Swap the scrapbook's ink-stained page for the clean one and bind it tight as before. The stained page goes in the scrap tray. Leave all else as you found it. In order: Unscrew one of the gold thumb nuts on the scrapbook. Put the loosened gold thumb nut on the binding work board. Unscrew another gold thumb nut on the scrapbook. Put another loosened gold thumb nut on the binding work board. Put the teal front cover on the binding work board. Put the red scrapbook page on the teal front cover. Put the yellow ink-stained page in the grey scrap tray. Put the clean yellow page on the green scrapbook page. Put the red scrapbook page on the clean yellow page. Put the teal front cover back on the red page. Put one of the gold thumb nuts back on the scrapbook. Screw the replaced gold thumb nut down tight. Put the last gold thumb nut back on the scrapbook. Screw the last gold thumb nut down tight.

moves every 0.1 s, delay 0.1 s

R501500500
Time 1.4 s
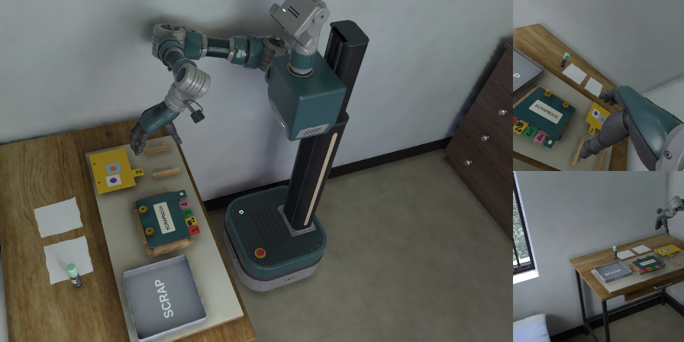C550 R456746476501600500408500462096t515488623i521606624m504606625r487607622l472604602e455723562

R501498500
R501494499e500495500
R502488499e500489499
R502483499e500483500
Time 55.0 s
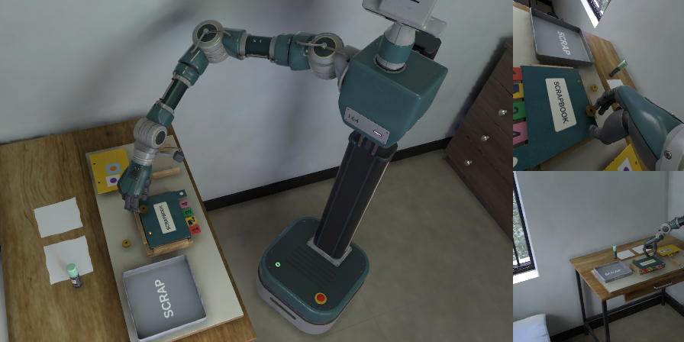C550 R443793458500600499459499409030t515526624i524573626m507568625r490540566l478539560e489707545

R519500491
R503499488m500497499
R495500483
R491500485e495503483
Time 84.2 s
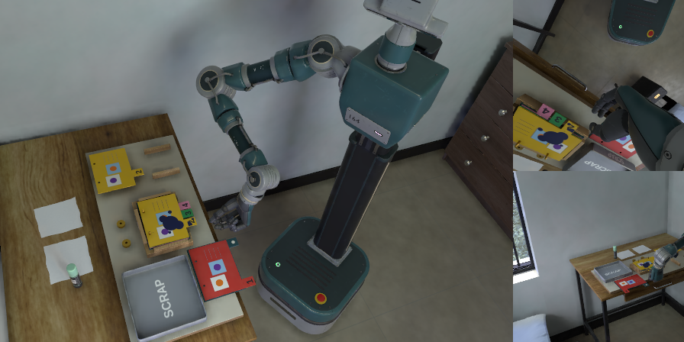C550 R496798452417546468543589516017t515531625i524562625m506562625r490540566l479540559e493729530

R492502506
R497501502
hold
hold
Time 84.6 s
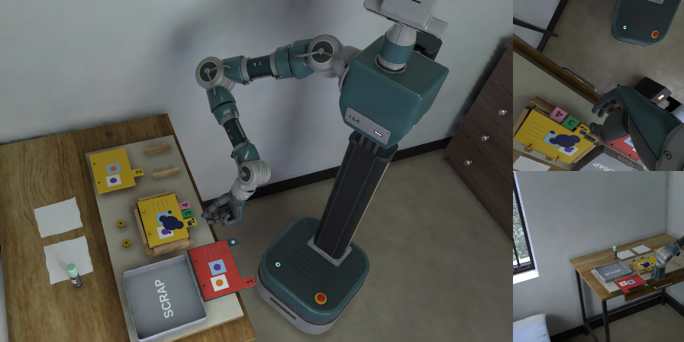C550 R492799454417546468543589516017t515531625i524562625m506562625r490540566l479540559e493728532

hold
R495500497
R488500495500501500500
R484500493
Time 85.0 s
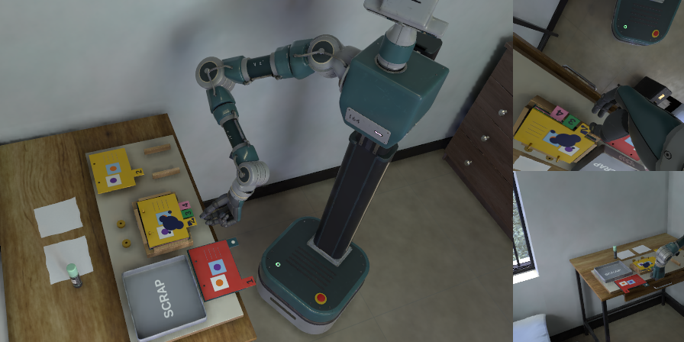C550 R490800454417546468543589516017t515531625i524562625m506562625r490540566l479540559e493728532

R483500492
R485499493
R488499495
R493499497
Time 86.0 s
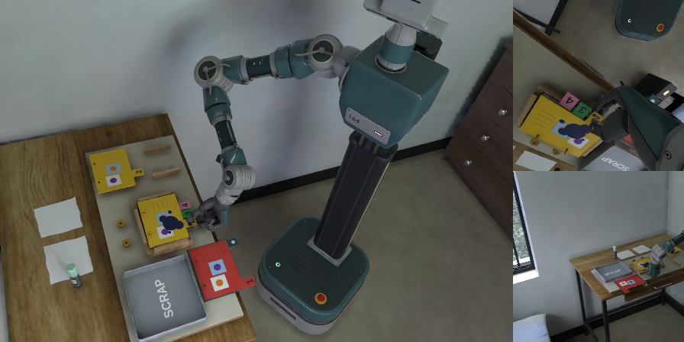C550 R481800450417546469543589516017t515531625i524562625m506562625r490540566l479540559e492727530

Rt500506500i500496500m500495500
Rm500495500
Rt500505500i500496500m500495500
Rt500505500i500496500m500495500
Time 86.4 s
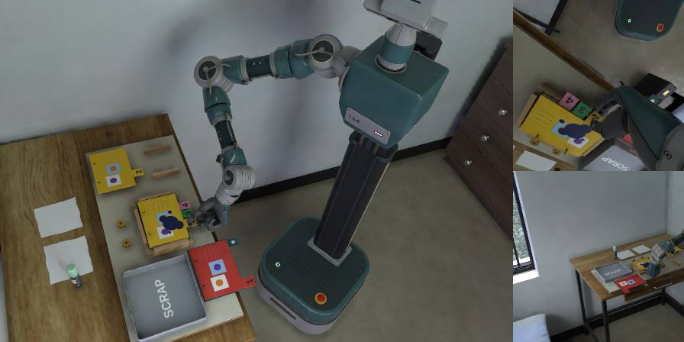C550 R481800450417546469543589516007t515536625i524559625m506557625r490540566l479540559e492727530

Rt500505500i500496500m500495500
Rt500502500i499495500m500499500
R501500500498500504500t500500499i499495500
R501500501497500508500t501511496i499497498m500495497
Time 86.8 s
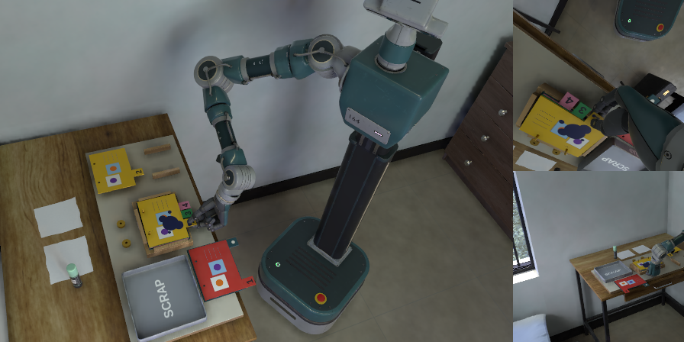C550 R481800450416544468542590515002t515538625i524554626m506555626r490540566l479540559e492727530

R501499501496499510500t503527489i498491495m499487493r500500498l500500498
R502499501496499510500t505539479i496484491m498482489r500500497
R502499501496499511500t505540477i495481491m498480488r500500497l501500497
R501498501495500513500t505538478m497479488r500500497
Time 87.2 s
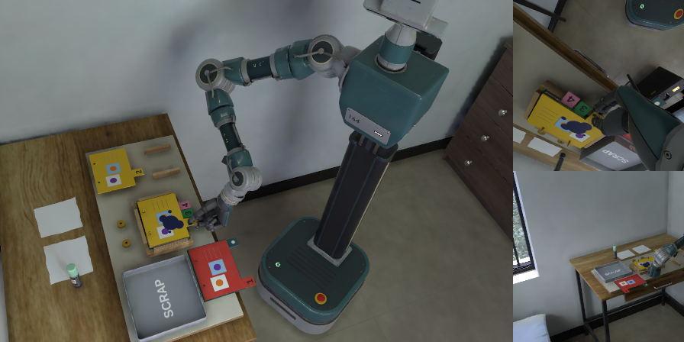C550 R481799450411529465527596510000t515543624i524554625m507554625r490540563l479540557e493730531

R502497501495500512500r500500497l501501498
R502497500495500511500t505538477i494483491m498480488r500500497l500500498
R502498500496500511500i493484492r500500497l500500498e502506497
R502498500496500512500
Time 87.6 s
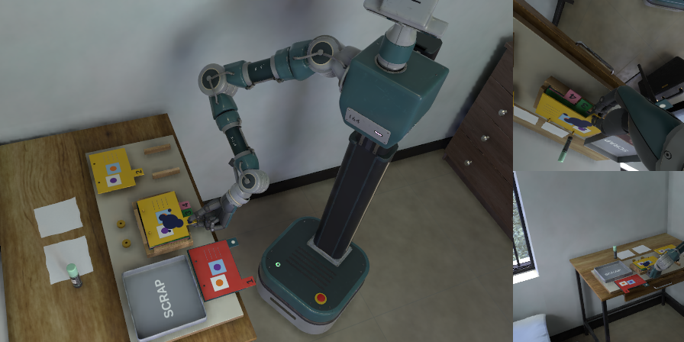C550 R481798450407511464511599503000t515542624i523553625m507553625r490540560l479540554e495733530

R501497500495500512500t506539477i496482491r500501497l500501498
R502498500496500511500i493485492
R501497500497500509500
R501497500497500506500t506540476i495484492r499501499l500501499
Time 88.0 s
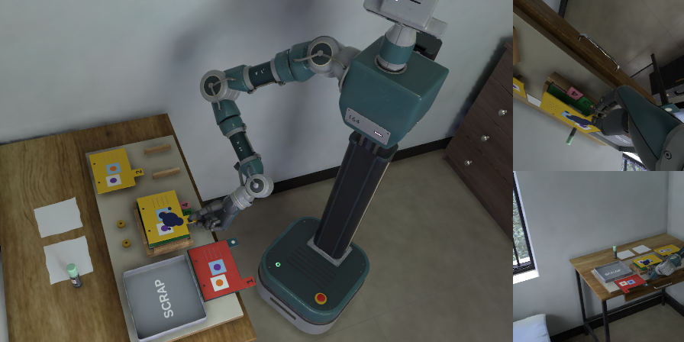C550 R481796450407496464496600498000t515542624i522553625m506552624r491541557l479541552e496736529

R501497500498500504500i498481491m498483490l500501499
R501497501
Ri493485492m498482489r500501499
Ri496482491
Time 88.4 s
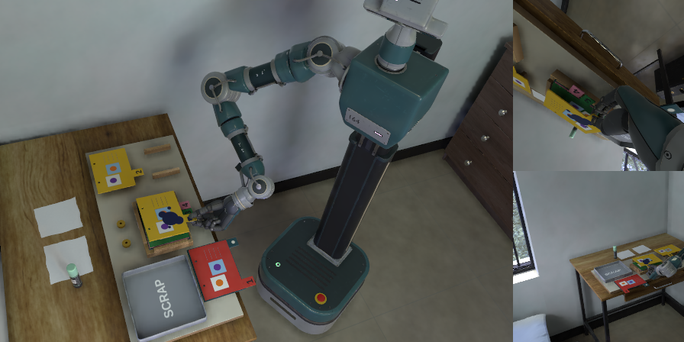C550 R481795451407491464491600496000t515542624i521554625m506551624r490541557l478542551e497737529

R502499499
Rt505539476i501480490m499484490r500501499
R501499500
R501497501
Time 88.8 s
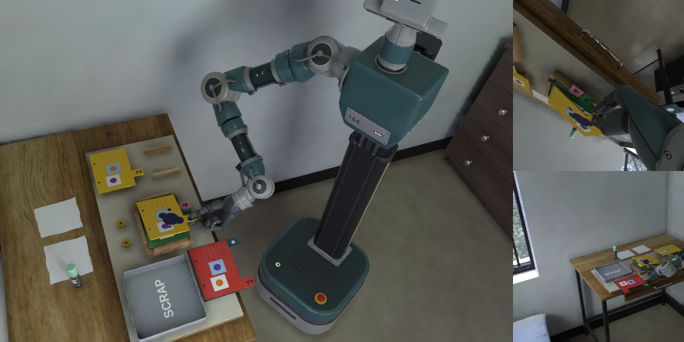C550 R481795450407491464492600496000t516542624i521554625m506551624r490543556l478542551e497737529

R501496501
R500496500
R500497500t503539477i498481491
hold
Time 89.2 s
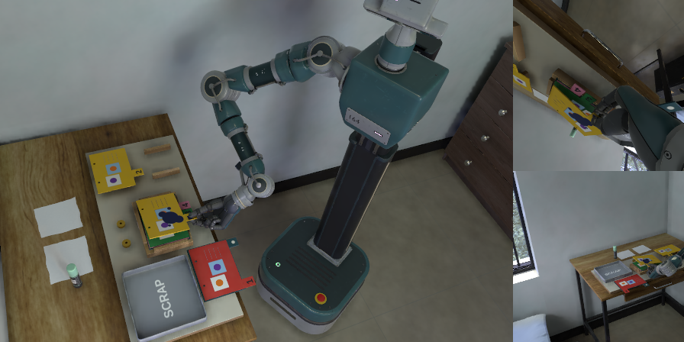C550 R481794451407491464492600496000t516542624i521554625m506551624r490543556l478542551e497736529

hold
hold
R501497493502500500500
R501495484505500500500
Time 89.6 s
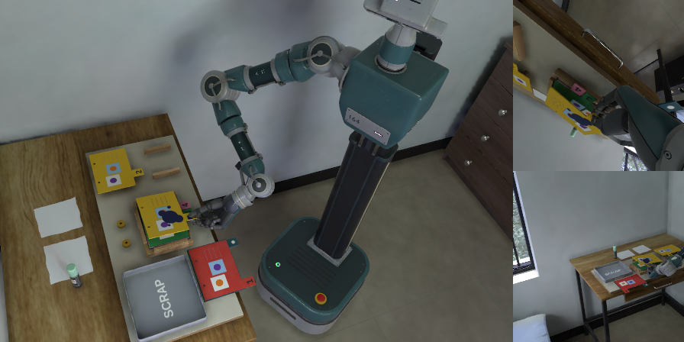C550 R481793450407491464492600497000t516542624i523554625m506552624r490543556l478542551e497736529

R502493472508501499500
R503494462509501499500
R504495450507501499500
R504498443505501499500
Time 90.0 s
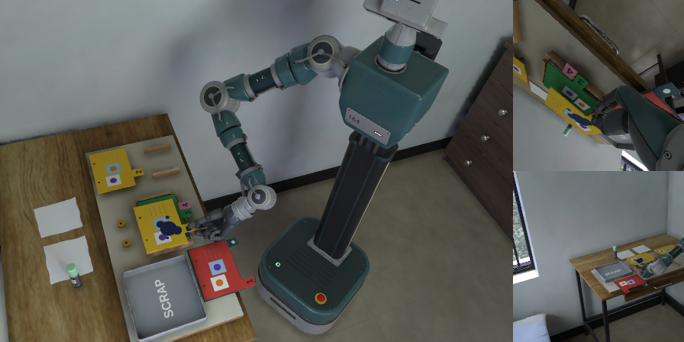C550 R481791434407497464493599509000t516542624i523554625m506552624r490543556l478542551e498740514

R505499438504501500500
R505500437504500500500
R505500437504500499500t502539477i496482491m499484491
R505499440504500498500
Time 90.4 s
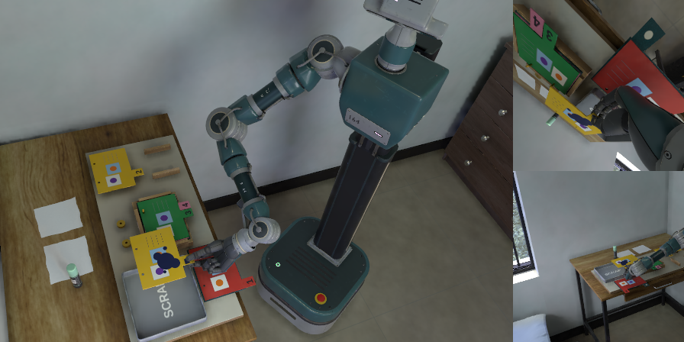C550 R482791410406499465494599514000t516542624i523554625m506552624r490543556l478542551e503743495

R504499449505501494500
R502499462506502488500i495485493m498483490
R499498478508503482500
R497498491509504478500
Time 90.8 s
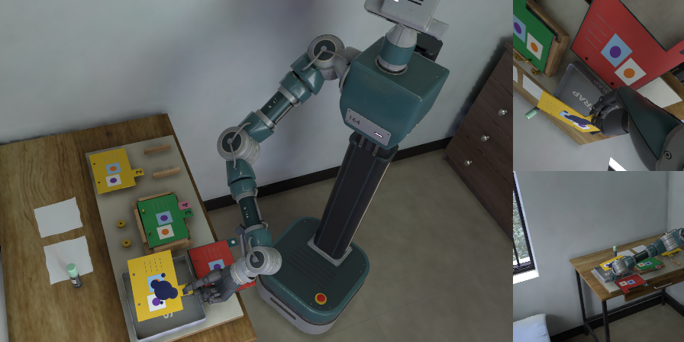C550 R483792390407518469511597524000t516541624i527551624m508553625r490543556l478542551e512740473

R496499497509505477500i493488494m497481489
R496499498509505476500
R498501498510505476500
R498503498509505477500i495483492
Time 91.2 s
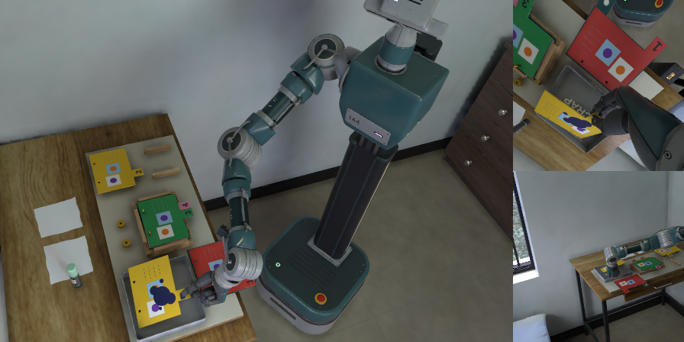C550 R482793389418553480545583534000t515543624i524554625m506553625r490543556l478542551e513735467

R499505499508504481500
R499504500506503485500t503537478i495480490m499481488
R500503500503502491500
R500501501502501496500t502536479m499479487
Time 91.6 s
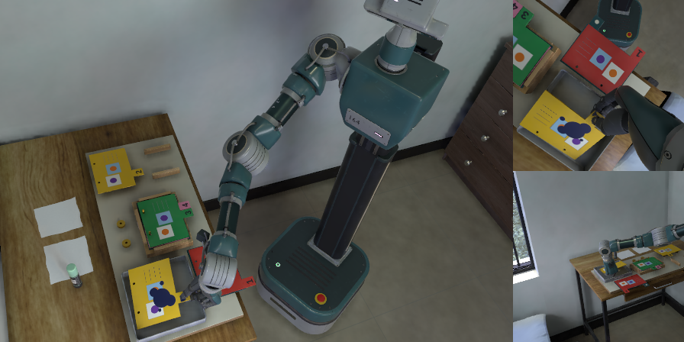C550 R482796389431572488564567537000t515543624i525555626m506554626r490543556l478542551e516731460

R501501501501500498500
R501500501501500498500
hold
hold
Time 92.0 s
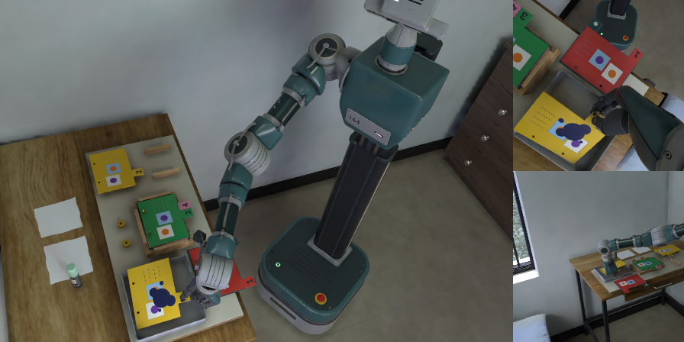C550 R482796389433573489565566538000t515543624i526556626m506554626r490543556l478542551e517730459

hold
Rt500519492i496489496m500489494
Rt499500500i500499500m500499500
Rt500499500i500501500m500501500
Rt500499500i500501500m499501500
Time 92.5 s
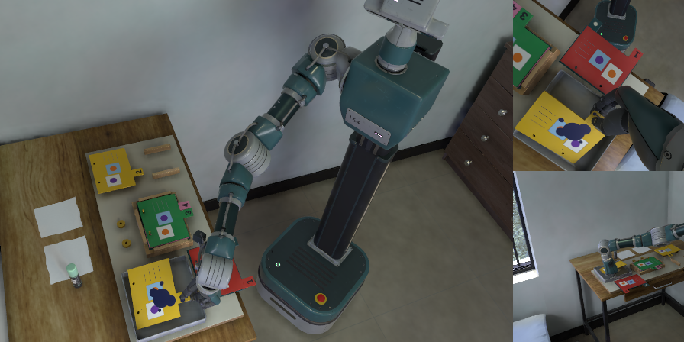C550 R482796389433573489565566538000t515542624i526558626m506555627r490543556l478542551e517730459

Rt500499499i500501499m499502499
R501499500t500498499i500501499m499502499
Rt499490500i500506499m500508499r500500503l500498502
Rt499488500i499507499m501506499r500499503l501498503
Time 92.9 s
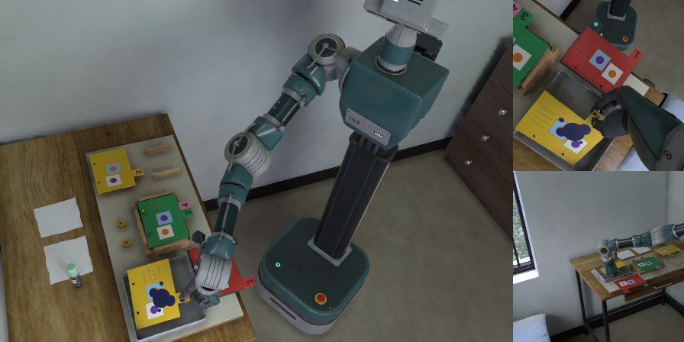C550 R481796389433573489565565538007t515538623i526561625m505559626r490543556l478541551e517730458

Rt500491501i498505500r500498507l501498505
Rt500497501i498501500r500499504l500500504
R505497503i499497500l500500503
R511493505t500501500r500500502
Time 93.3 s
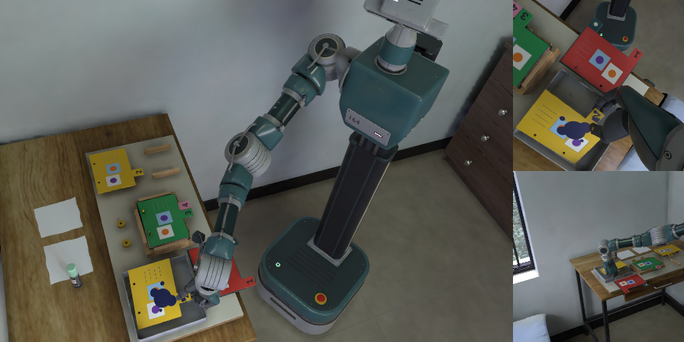C550 R482796389433574489566565538019t515530625i524565625m506563625r490541562l478540557e517730459

R516487512l500500502
R520480520r500500502e481507527
R514477535499500500500m500499500r500500502
R503479549l501500501
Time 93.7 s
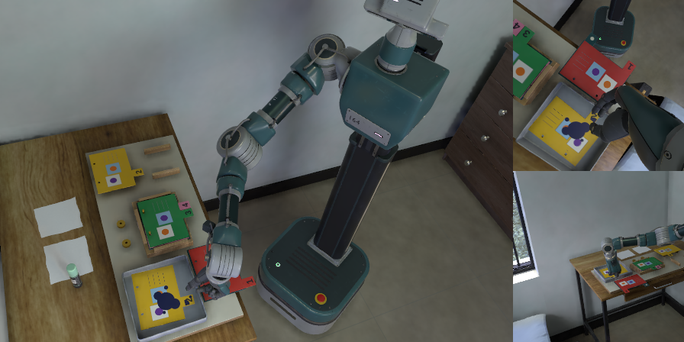C550 R489788397433573488565566538018t515531624i524563625m506563625r490541564l478540558e508734471

R490486560498499499500r500500502
R479493563498498498500r500499501
R472497565498498498500l500499501
R470499564498498498500
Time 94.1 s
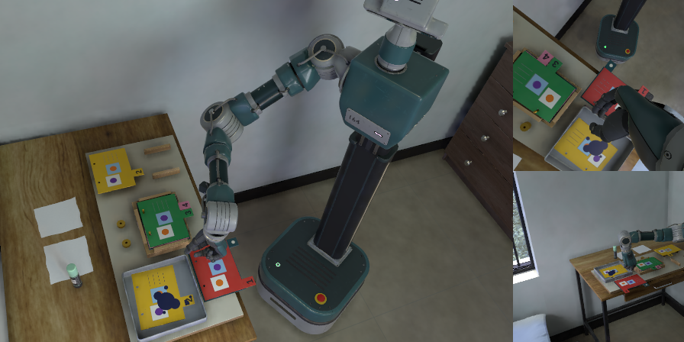C550 R483785420435574485566566538017t515531624i524563625m506562625r490540566l479540559e499736491

R470499564498498498500
R470500563498498497500
R469500563497498497500
R468501563497498498500
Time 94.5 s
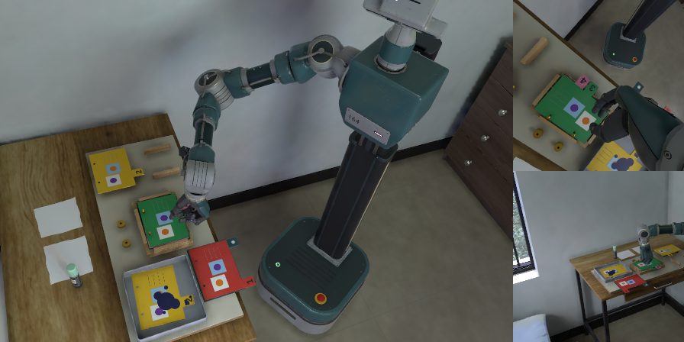C550 R470785447438576480567565537017t515531624i524563625m506562625r490540566l479539560e493731521

R467502562498497498500
R467504561498497498500
R466505560498497498500
R466506560497498497500
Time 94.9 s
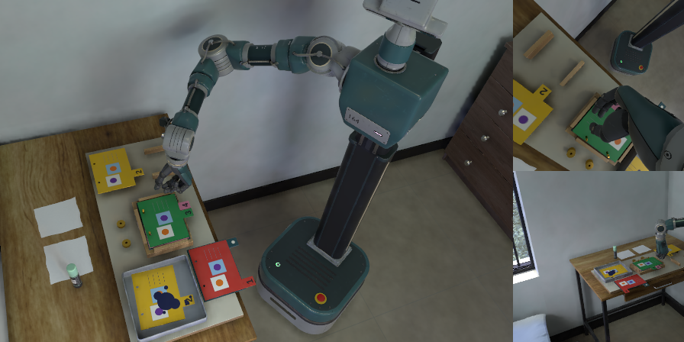C550 R453787477442577473567564537017t515531624i524563625m506562625r490540566l479539560e494716550

R468510555497498498500
R472517545
R479521533500499499500
R486521521
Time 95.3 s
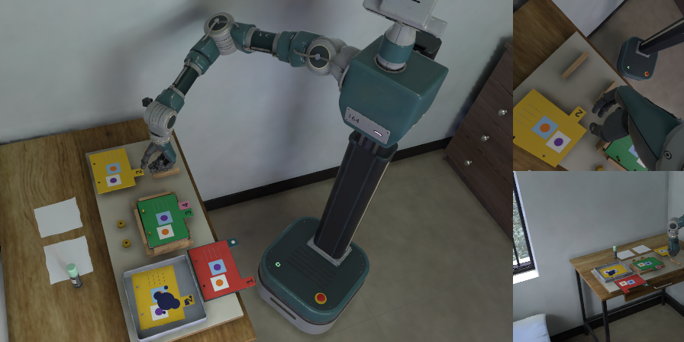C550 R441794496444577470568564536017t515531624i524563625m506562625r490540566l479539560e496709558

R493515512
R498508506
R500503503
hold
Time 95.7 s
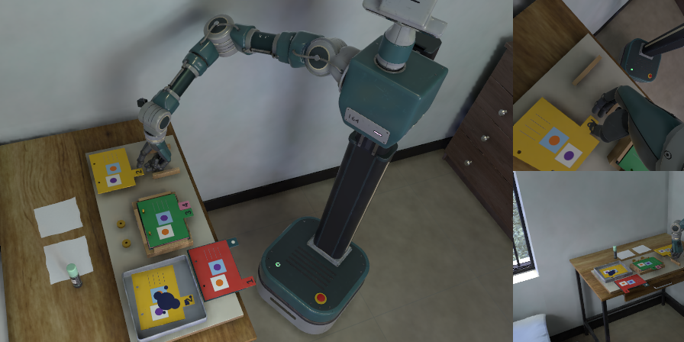C550 R439799499444577470568563536017t515531624i524563625m506562625r490540566l479539560e497711558

hold
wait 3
R501498499
hold
hold
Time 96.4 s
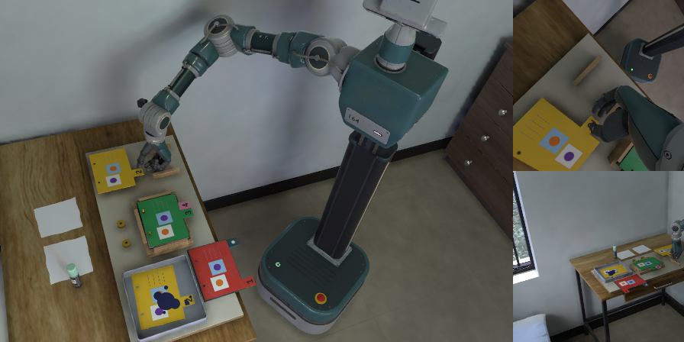C550 R438798499444577470568563536017t515531624i524563625m506562625r490540566l479539560e497711558

hold
R502501499t500496500i500504500m500504500
R502504498
R501506498499500500500m500504500
R499506497
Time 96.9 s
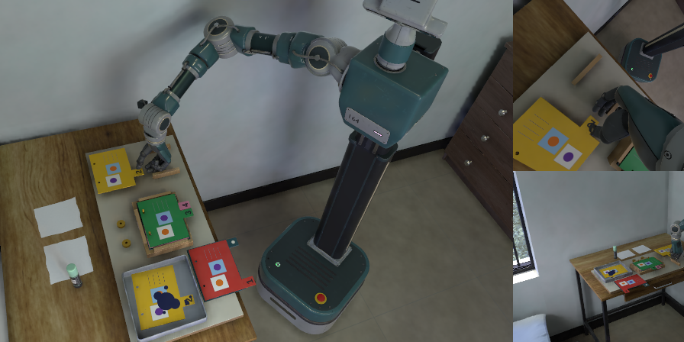C550 R439800499444577470568563536024t515527624i524566625m506566625r490540566l479539560e497711558

R496504496
R493501494
R491500494
R491499494500500501500
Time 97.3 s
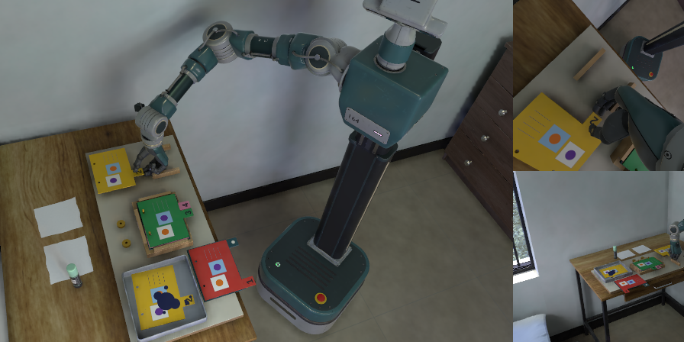C550 R436801497444577469568564536025t515527624i524567625m506567625r490540566l479539560e496714555

R494497496498500505500
R498495498495500509500
R501494501493500513500
R504494502491500515500
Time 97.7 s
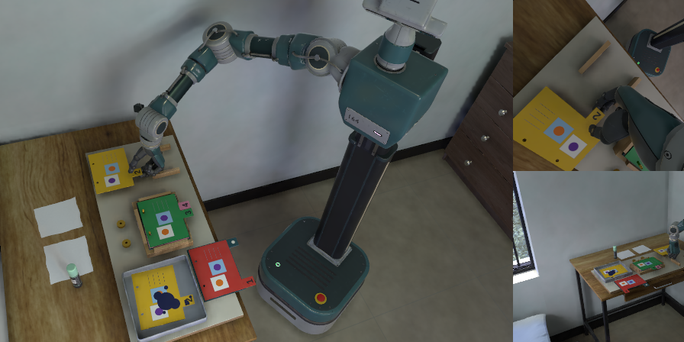C550 R433800495436568465560573532025t515527624i524567625m506567625r490540566l479539560e497713557

R505495501492500514500
R505496501494500511500
R504497500496500507500
R503498500497500504500
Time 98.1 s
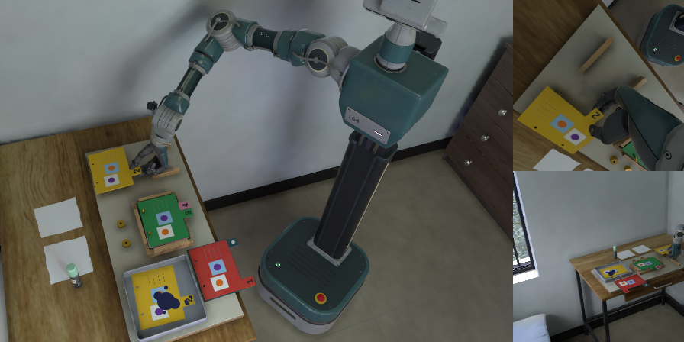C550 R434798496426554460548584525025t515527624i524567625m506567625r490540566l479539560e498708562

hold
R502499500499500502500
hold
hold
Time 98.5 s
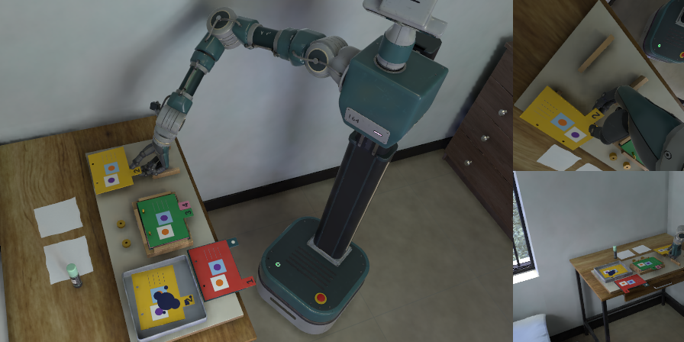C550 R434798495424550459545586523025t515527624i524567625m506567625r490540566l479539560e499707563

hold
Rt500506500i500496500m500495500
hold
Ri500496500m500495500
Rt500504500i500496500m500495500
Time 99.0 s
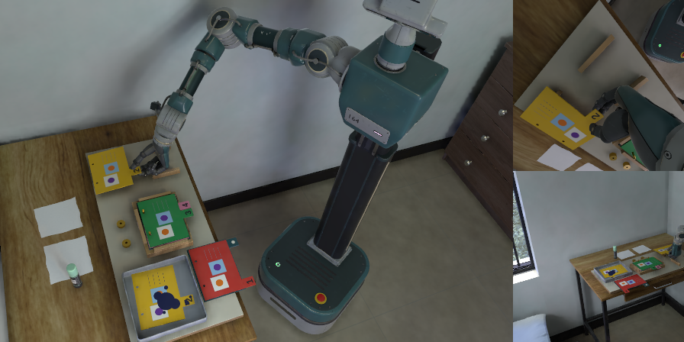C550 R434798495424550459545586523018t515531624i524564625m506564625r490540566l479539560e499707563

Rt500504500i500496500m500495500
Rt500504500i500496500m500495500
Rt500504500i500495500m500494500
Rt500504500i500495500m500494500
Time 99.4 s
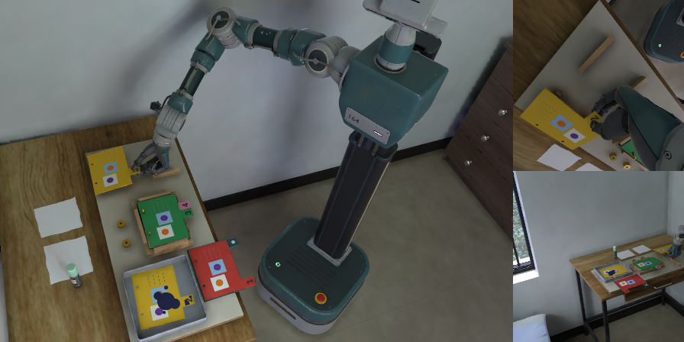C550 R434798496424550459545586523007t515536624i524559625m506557626r490540566l479539560e499707563

Rt500504500i500495500m500494500
Rt500505500i500495500m500498499
Rt500501499i500498500m500498499
Rt502516493i498494497m499491495r500500499l500501498
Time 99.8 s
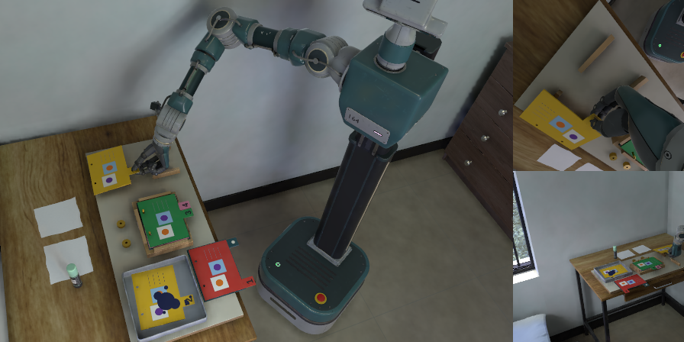C550 R434798495424550459545586523001t515538625i524554626m506553626r490540566l479539560e499707563

Rt504530485i496487493m498484491r500500497l501500497
Rt506539477i495482490m498480487l501500497
R501499501499500502500t505537478r500500497l501501497
R502497501498500504500r500500497l501500497
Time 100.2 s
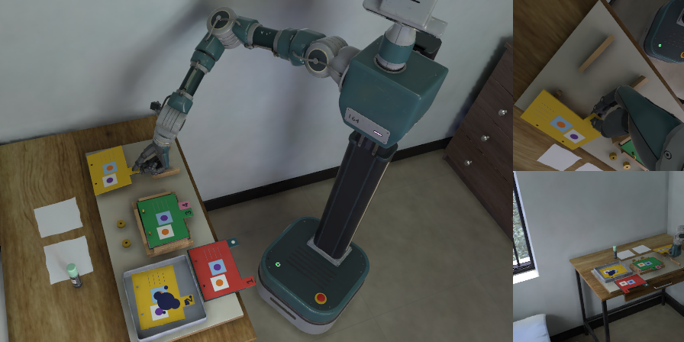C550 R434797495424550459545587523000t515541623i524553625m508552625r490540563l479539557e499707563

R503495501496500508500t505536479m497480487r500500497l500500498
R503494500494500512500r500500497l500500498
R504492499493500514500
R506489498492500515500r500501497l500501498
